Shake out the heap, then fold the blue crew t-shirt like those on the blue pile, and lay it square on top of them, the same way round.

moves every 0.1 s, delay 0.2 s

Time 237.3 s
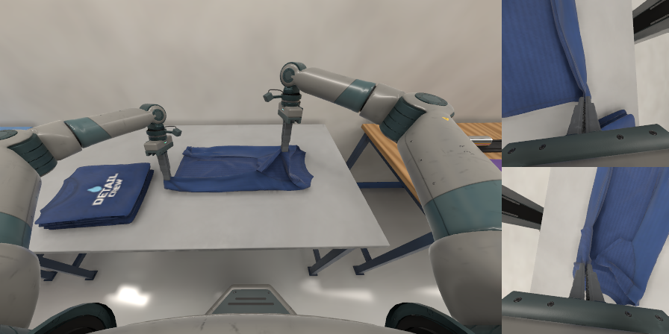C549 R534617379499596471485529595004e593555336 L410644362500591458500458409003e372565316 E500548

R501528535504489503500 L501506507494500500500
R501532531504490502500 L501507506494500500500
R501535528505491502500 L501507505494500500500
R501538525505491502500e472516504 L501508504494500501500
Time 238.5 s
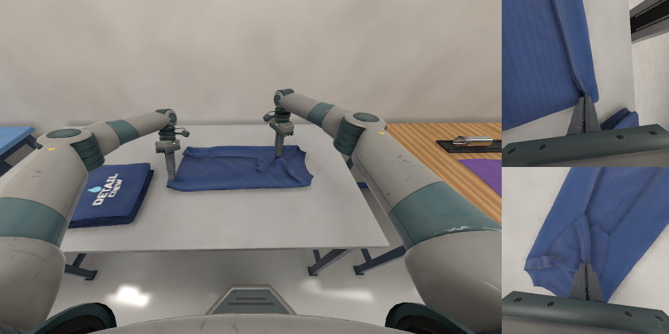C549 R534649402500598480458518589004e571569339 L410652367500582443500443418003e389572326 E500548

L501499499
L501499499499499500500
hold
hold
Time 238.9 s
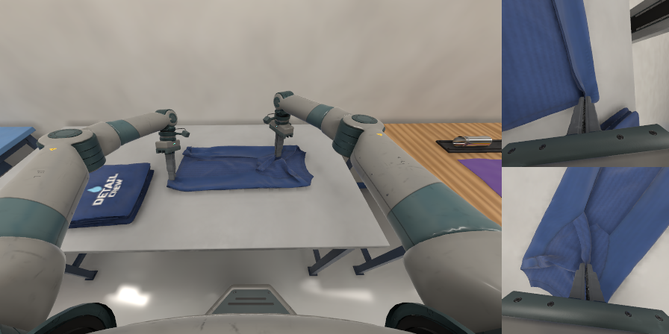C549 R534649403500598481458517589004e571570339 L410653367500582443500443418003e390572326 E500548

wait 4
R500498498
hold
hold
R501500500501500500500 L501499502501500500500
R501502503502500500500 L501499505
R501503505 L502500508502501500500
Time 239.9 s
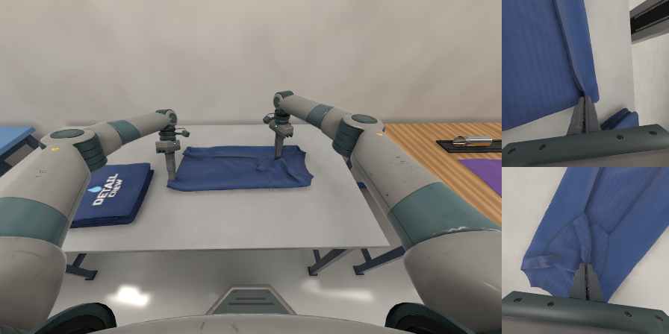C549 R534649403500598481458517589004e571570339 L410653367500582442500442418003e390572326 E500548

R501503506502500500500 L502500509502501500500
R501503507503500500500 L501500509
R501503507 L501500509502500500500
R501503507503500500500 L502500508502500501500
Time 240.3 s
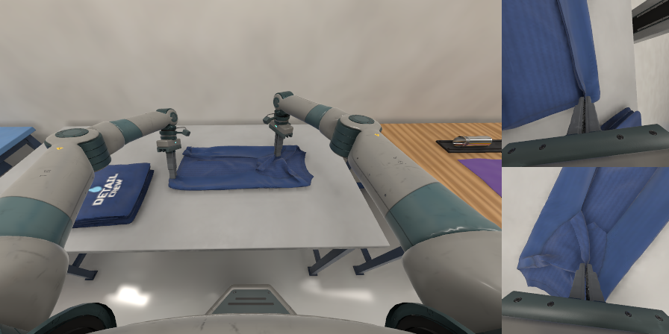C549 R534650405500599483458515590004e569570339 L411653370500583444499444417003e393572328 E500548

R501503506503500500500 L502500508503500501500
R501502504 L501499505
hold
hold
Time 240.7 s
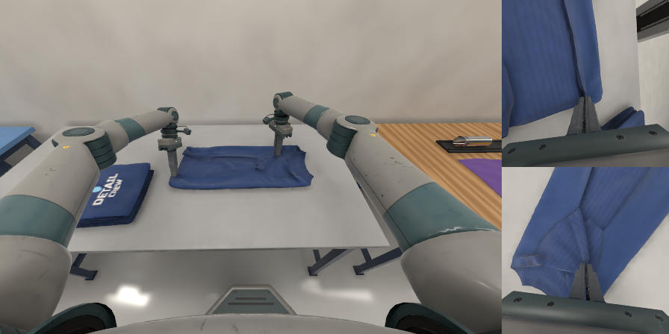C549 R534652408500599486458513590004e567571339 L411653373500584446500446416003e395573329 E500548

hold
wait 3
R501499497500500500514 L501499498500500500513
hold
hold
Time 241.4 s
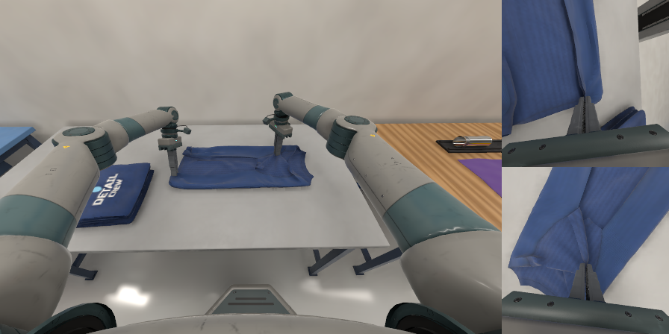C549 R534652408500599486458512590012e567571339 L411653373500584446500446416008e395572329 E500548

R501499498
hold
hold
hold
R501501501502500500500 L501499504502500500500
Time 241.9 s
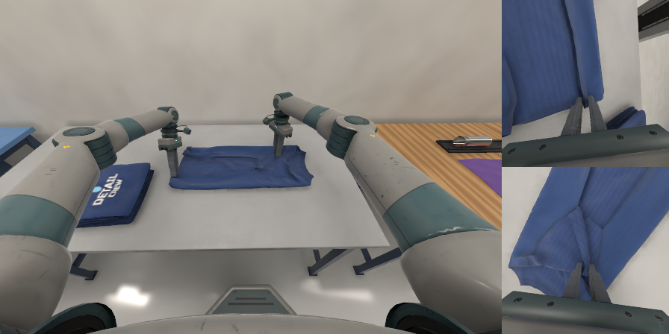C549 R534652408500599486458513590018e567571339 L411653373500584446500446416016e395572329 E500548

R501502505505500500500 L501499510503500500500
R501503512508500500500 L501499518506500500500
R501502518511500500500 L502499523507501500500
R501498518512501500500 L502496525509502499500
R500492514511503501500 L502492524510503498500
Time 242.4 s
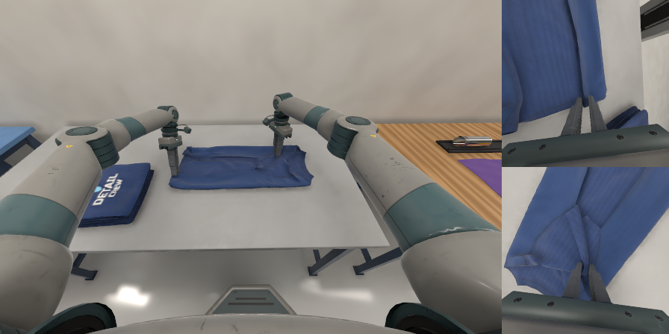C549 R534653411500600492458508591018e569571339 L411654377500586449500449414016e398572330 E500548

R500484507508504501500 L502485520511504498500
R499477501505505501500 L502479514510504498500e490482499
R498472497503505500500 L503475508508504498500
R498471496502504500500 L503473504506504498500
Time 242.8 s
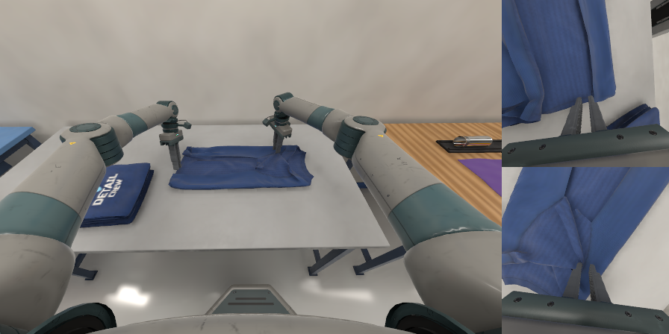C549 R534651415500600502461498592018e575570338 L411651385500591458496458409016e397569330 E500548

R499476495501503500500 L503477502505503499500
R500482496501502500500 L503482500503502499500
R500488497 L502489499
hold
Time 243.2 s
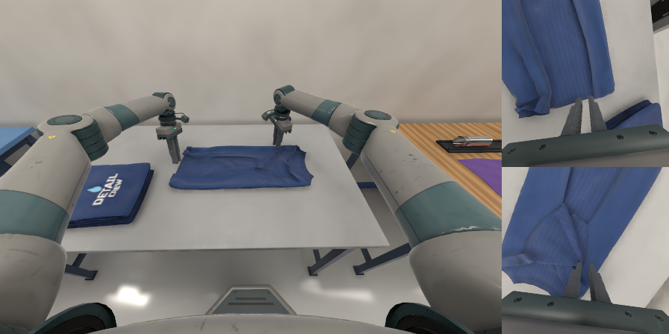C549 R533642415500600505465495594018e579566339 L412644387500594465491465407016e392563329 E500548

R500497498
hold
hold
hold
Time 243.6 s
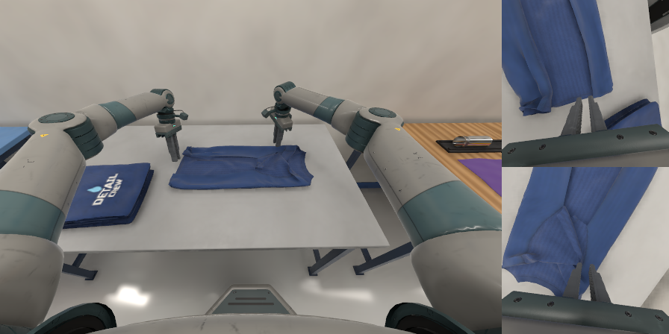C549 R533640414500600505466495594018e579565339 L412642387500594465491466407016e392563329 E500548

R496496491500504501518 L503495499502503500524
R490492483500509501500 L507491499503506499500
R483486473500515501500 L511486499504511498500
R477482466499519501500e508492499 L514483499505514497500
R474480461499521501500 L517481499505516496500
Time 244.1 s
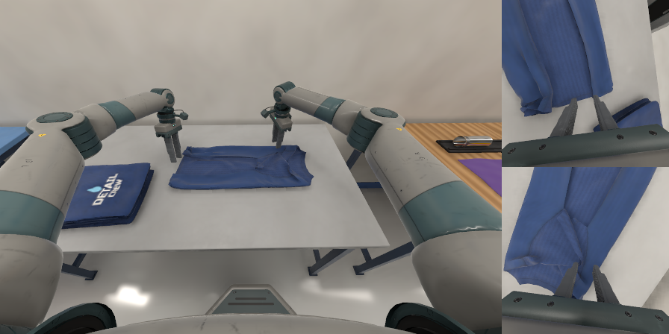C549 R531639412500600505471495595036e582564338 L413641387499594467487467406040e390561328 E500548

R472481459499522501500 L518481500506517495500
R472482459499522501500 L519482500506517495500
R471483460499523501500 L519483500506517495500
R470484460498523501500 L520484500506517496500
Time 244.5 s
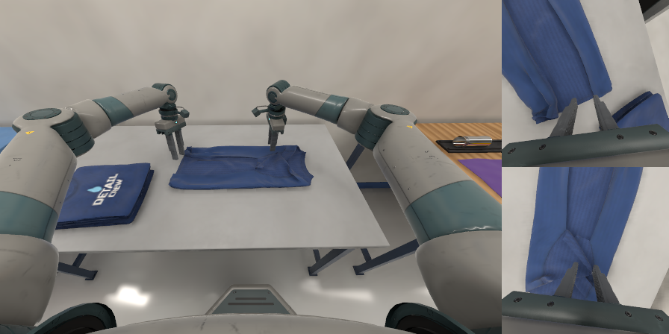C549 R523634400500600505493495600036e585562338 L418635388498596473469474409040e388558327 E500548

R470486461498523502500 L520485500506517496500
R470488461498522502500e492497502 L521487500506517496500
R471490462499522502500 L521489500506517496500
R471493462499522501500 L521492500505517496500
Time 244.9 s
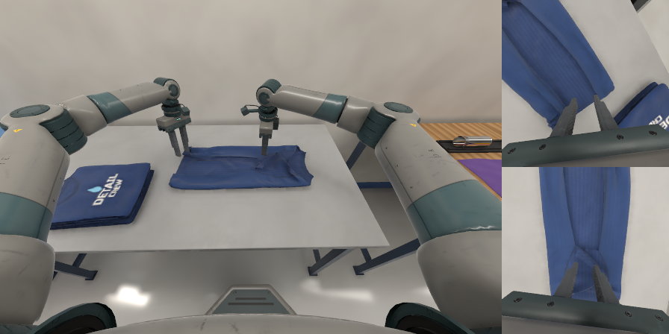C549 R513629388500600504519496598036e584561338 L424631388498598480451482415040e386556326 E500548

R471495462499523501500 L521494500505516496500e504497503
R470497463499523501500 L521496500505516497500
R470498463498523501500 L522496499504516498500
R470498464498523500500 L522496499504516498500
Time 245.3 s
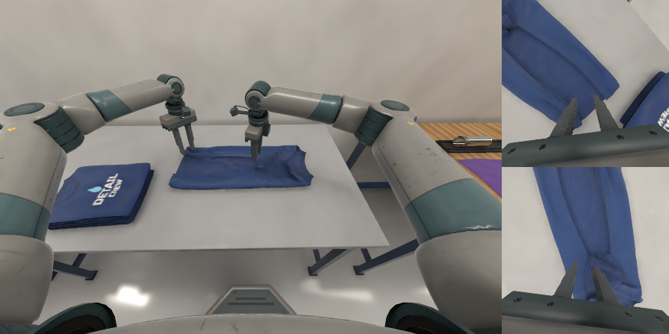C549 R503627376500600504543496590036e581560339 L431628389499599486436489424040e386554326 E500548

R471499464498523500500 L523497499504516499500
R470499465499523501500 L523497499504516499500
R470499465499522501500e478504502 L524498499503516499500
R470499466499522501500e475503502 L524497500503515499500
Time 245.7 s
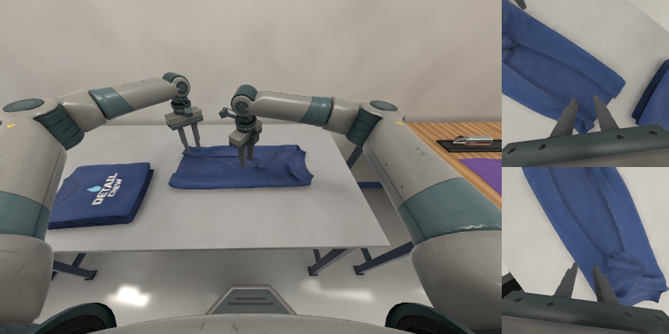C549 R494626365500600502564498577036e574561340 L438627389499600491423493437040e388553327 E500548

R470499466499522500500 L524498500503515499500
R470500466499523500500 L524498500504516499500
R470499466499523501500 L525498499504516499500
R470499467499523501500 L525498499504516499500
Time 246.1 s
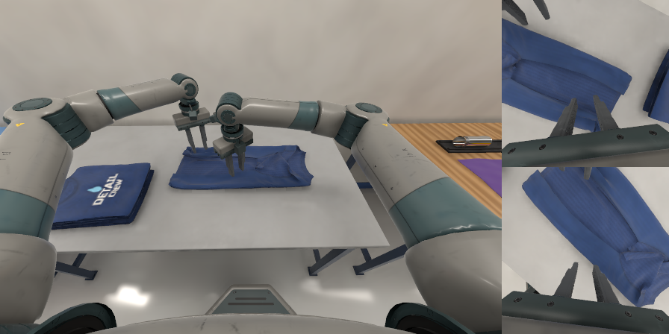C549 R484627354500600502581499558036e566563341 L445627389498600494413496451040e391554329 E500548

R470498468498522501500 L525498499504515498500
R474499473499519501500 L522499499503513499500
R480499480499514501500 L518499499502510499500
R489499487499509500500
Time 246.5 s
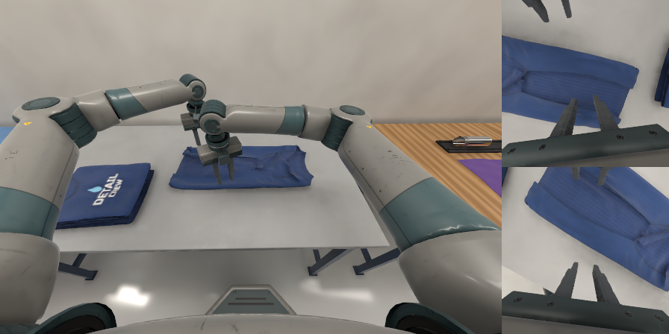C549 R474627344500600501593500536036e557565340 L453627389499600499406499467040e393554330 E500548

hold
R499499497
L501499499
hold
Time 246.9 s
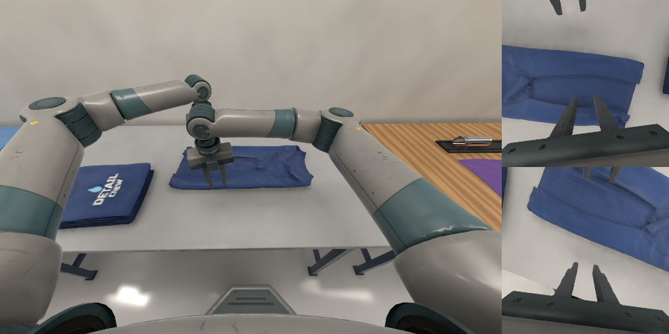C549 R470627340500600500597500526036e554566340 L456627389500600500404500473040e395554331 E500548

hold
hold
hold
R502499500
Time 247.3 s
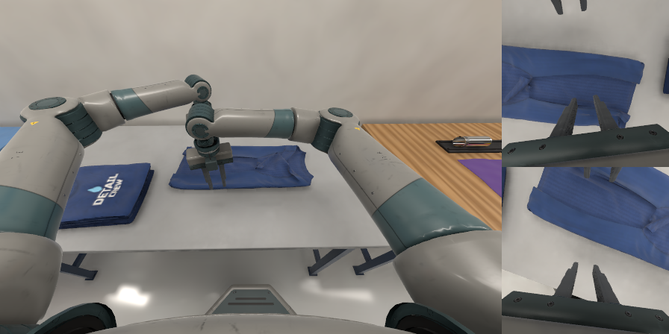C549 R470627340500600499597500526036e554566340 L456627389500600500404500473040e395555331 E500548

hold
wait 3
B500502499
B501509496
B501519492
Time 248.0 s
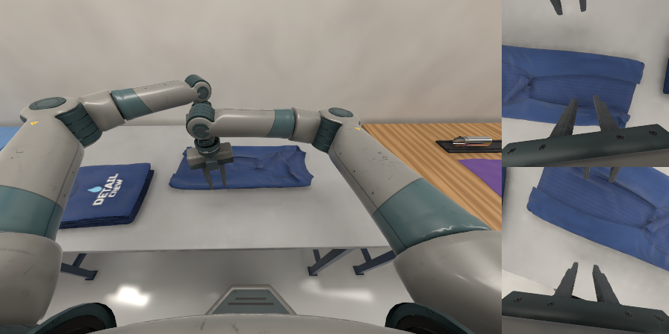C549 R470627341500600499597500526036e554566340 L456627389500600500404500473040e394555331 E500548

B502530487
B503540483
B505549480
B505556477
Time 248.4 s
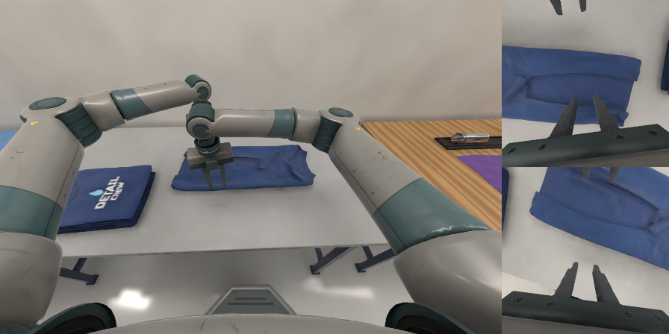C548 R469627341500600499597500526036e553566341 L456627390499600500404500473040e394555331 E500548

B506562474
B506566472
B507569471
B507570470
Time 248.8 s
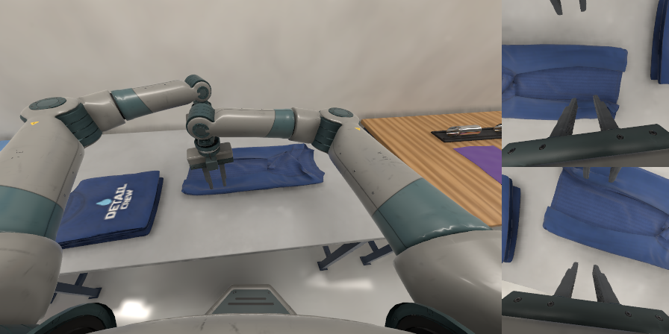C549 R470627341500600499597500526036e554566340 L456627390500600500404500473040e394555331 E500548

B507570470
B506568471
B506564473
B505559475
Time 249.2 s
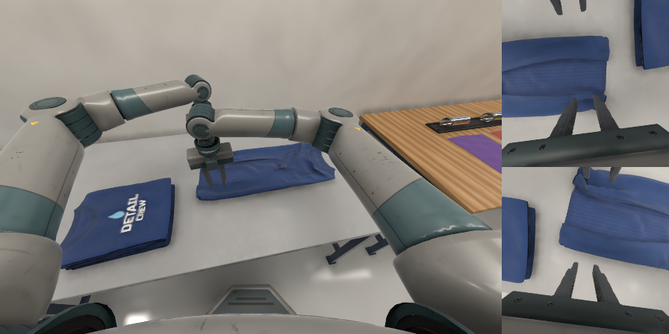C549 R470627341500600499597500526036e555566340 L456627390500600500404500473040e395555331 E500548

B505552478
B504545481
B503535485
B502525489
